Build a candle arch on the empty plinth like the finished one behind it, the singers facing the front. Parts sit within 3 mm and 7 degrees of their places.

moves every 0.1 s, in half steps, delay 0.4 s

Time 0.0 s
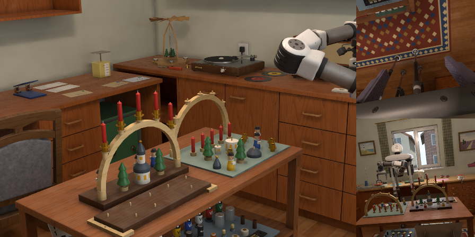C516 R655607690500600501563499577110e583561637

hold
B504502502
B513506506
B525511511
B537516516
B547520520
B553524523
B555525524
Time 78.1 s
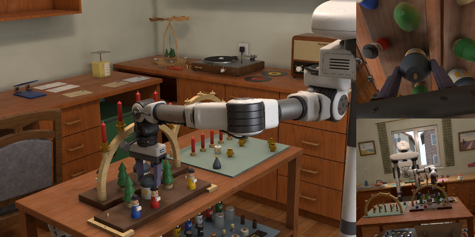C516 R472656617500600500419500559056e538586558

hold
hold
hold
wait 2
R500486500
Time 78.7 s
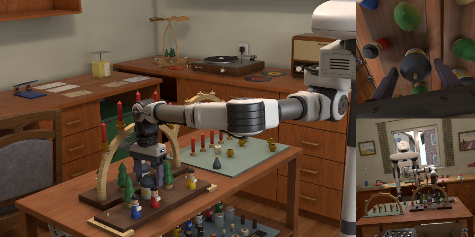C516 R472656617500600500419500559071e538586558

R500470500500500500468
R503448503
R510434509
R527434527
R547446547
R562464565
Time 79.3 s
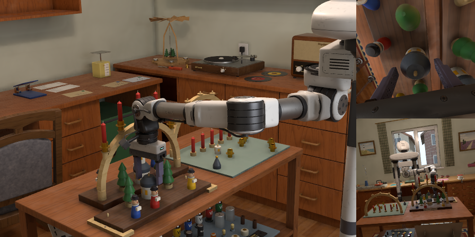C516 R472653617500600500419500559071e539584558

R569480572
R570490578
R569496581
R565500583
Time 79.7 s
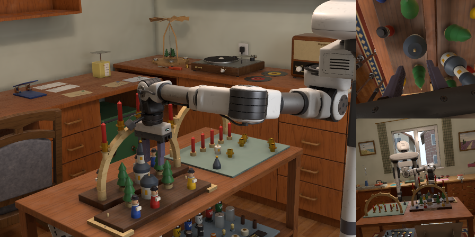C516 R480639625499600500419499559039e540575558

R563504583
R561508587500500500500
R559512588
R555514589
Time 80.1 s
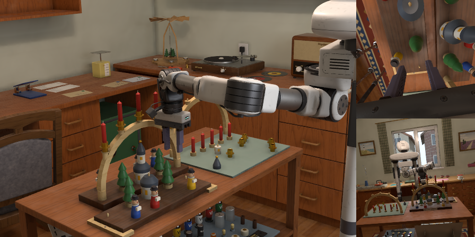C516 R495637642499600500419499559039e536572564

R553514590
R550516592
R548518593
R544520594
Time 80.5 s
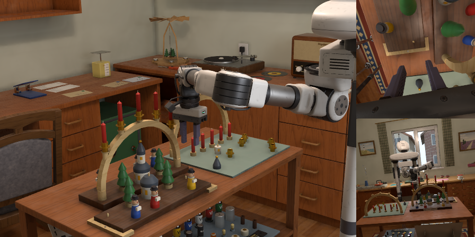C516 R508639661499600500419500559039e528571577

R542522595
R540526596
R538528595
R533530595
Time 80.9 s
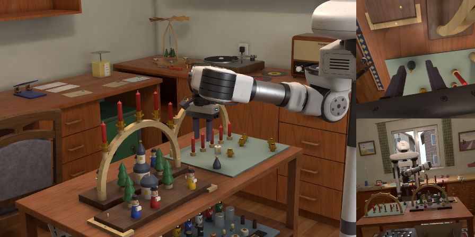C516 R517642679500600500419500559039e522571590

R531532594
R525534581
R518532564
R512528541
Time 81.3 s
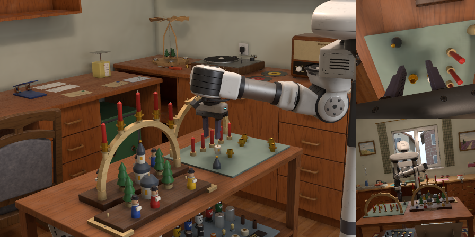C516 R527648702500600500419500559039e517575617

R505522522
R501512506
hold
hold
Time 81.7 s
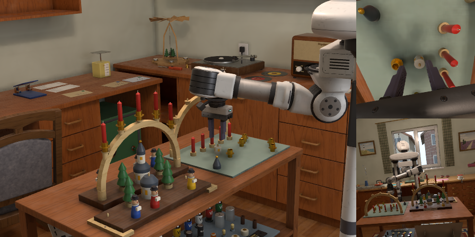C516 R532656719500600500419500559039e518580633

hold
R498514501
R497530499
R499540498
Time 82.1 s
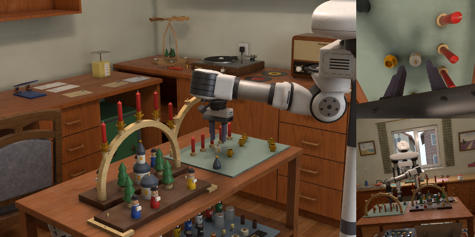C516 R532658720500600500419500559039e518581634

R499540498e498528505
R497534499
R497526499
R500514500
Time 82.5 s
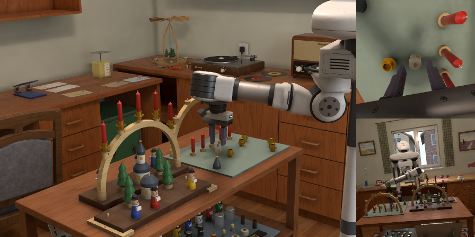C516 R532662720500600500419500559039e517583634

hold
hold
R500498500500500500461
hold
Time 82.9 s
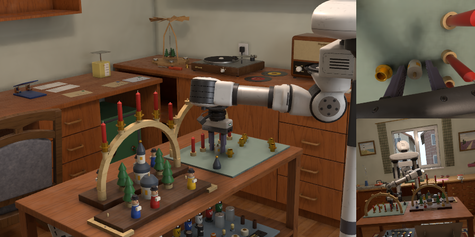C516 R532669720500600500419500559039e517588634

R500500500
hold
hold
hold
hold
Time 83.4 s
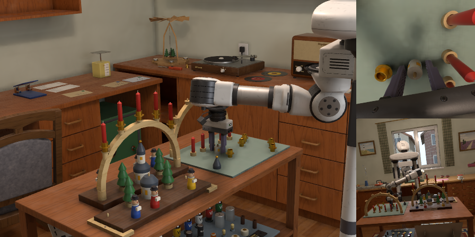C516 R532669720500600500419500559039e517587634

hold
R499486498
R499468494
R494448472
R486436449500502500500
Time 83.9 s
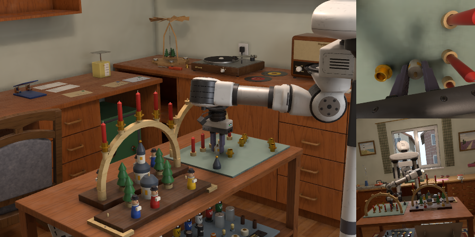C516 R532669720500600500419500559025e517587634

R478438426
R473446414498504501500
R467456407497504499500
R467462405499504498500
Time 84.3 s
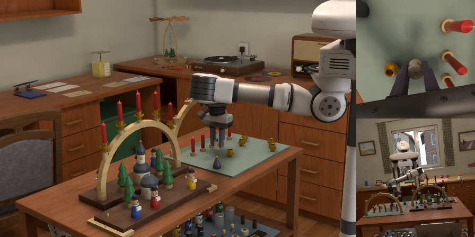C516 R530659714500600501419499559025e517581627

R462466405500504500500
R460470404500504500500
R458474405497504499500
R453478405497504499500
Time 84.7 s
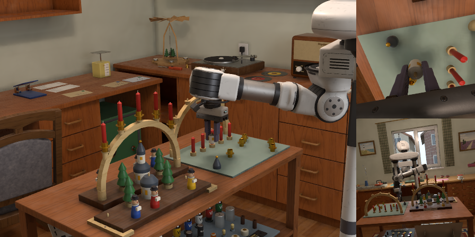C516 R524648694500600501421500561025e518574606

R450480406500504500500
R448480407500504500500
R444482409
R442486410500504500500
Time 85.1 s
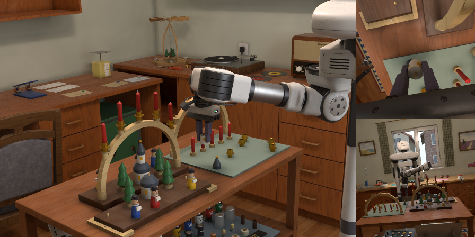C516 R515642673500600500423500564025e524571585

R439488413500504500500
R438488414500504500500
R434492416498504501500
R432494416498504501500
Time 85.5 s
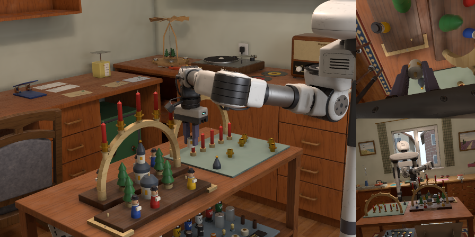C516 R503638653500600501425499566025e533572569

R429498420500504500500
R429502424500504500500
R435508433
R445514446498502501500
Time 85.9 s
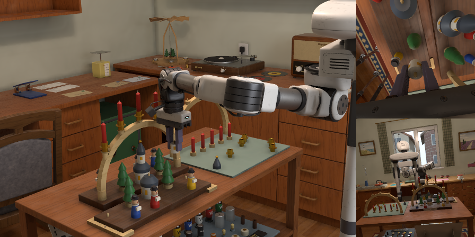C516 R488636634500600500427500568025e539573560

R465518465
R482518484
R493510494
hold
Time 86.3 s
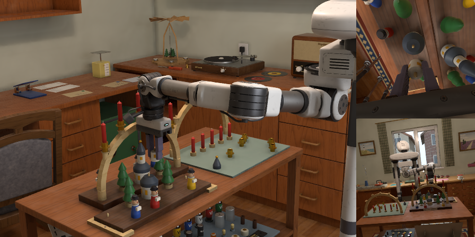C516 R474638619500600500429500570025e540576558

hold
hold
hold
R501512502
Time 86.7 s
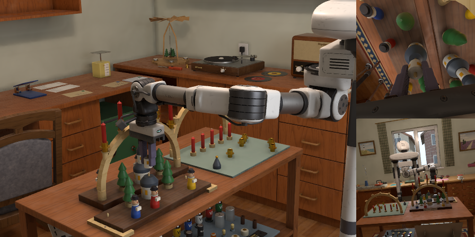C516 R472640617500600500429500570025e539578558

R498524501
R498530501
R500526500
R500522500
R500518500
R500510500
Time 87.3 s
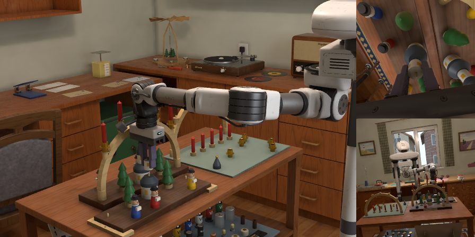C516 R472644617500600500429500570025e539580558

hold
hold
R500504500500500500514
hold
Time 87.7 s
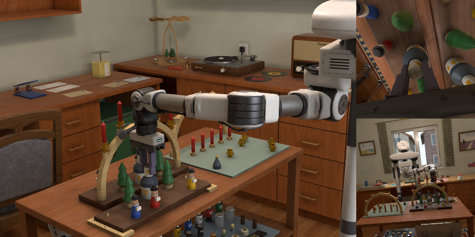C516 R472648617500600500429500570025e539581558

hold
hold
hold
hold
R500498500
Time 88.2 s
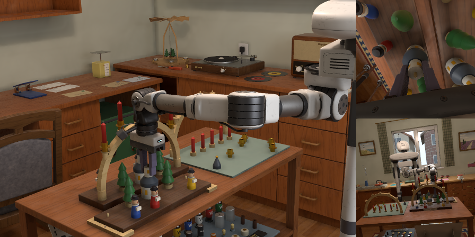C516 R472649617500600500429500570039e539581558

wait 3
R500486500
R500470500502500499504
R503456501
R507450506
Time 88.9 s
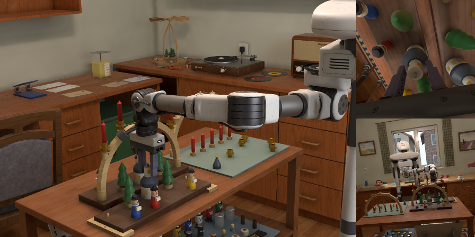C516 R472648617500600500429500570039e539581558

R522458525
R540474546
R555488565498498501500
R567498577
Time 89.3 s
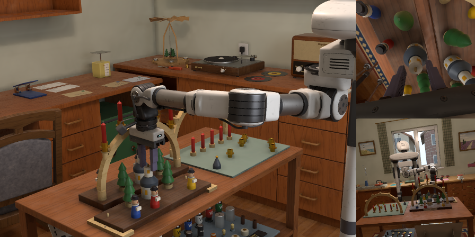C516 R472641617500600501429499570039e540577558

R571508582500498500500
R569512581
R568514579499498498500
R570518578499496498500
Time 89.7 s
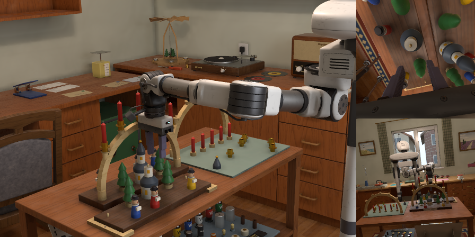C516 R482636629499600500428500570043e539573560

R571522580
R568524579502498499500
R568526579
R568528579500498500500
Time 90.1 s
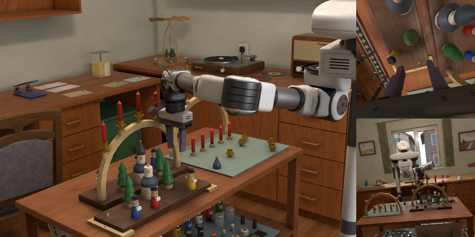C516 R497639646500600499427500568043e534572567

R567532577
R564536575500498500500
R554538563
R544538550503498501500
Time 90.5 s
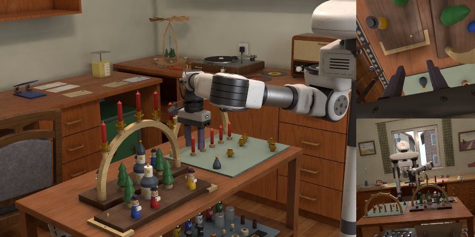C516 R512644664500600500426500567043e527573579

R529532531
R514522516
R502512505500500500500
hold
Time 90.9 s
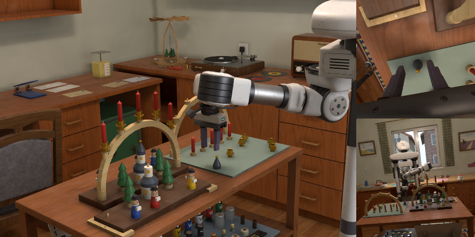C516 R525652679500600500425500566043e521576593

R500500500
hold
R500502500
R502510499e498512501
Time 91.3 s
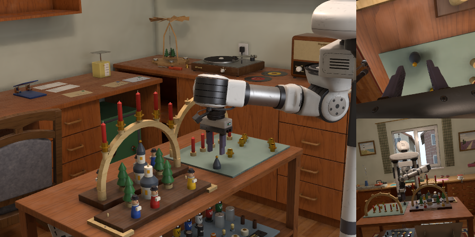C516 R528656682500600500425500566043e520577595

R504522500
R503538501
R500548500
R500544500
R502534499
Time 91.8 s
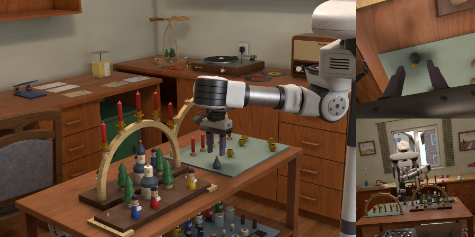C516 R529658682500600500425500566043e519578595

R500524500
R500518500
R500510500
hold
